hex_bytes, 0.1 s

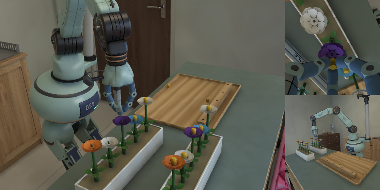R -82 463 798, 0 100 1, 4 -1 100, 10, tips 0 -12 146, 12 7 146, -11 6 146. Base. Camera 699, -2 46 89, 100 3 0

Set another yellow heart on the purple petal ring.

7F67FD84E7FE81C800FFF800800800800800800800800800800800800
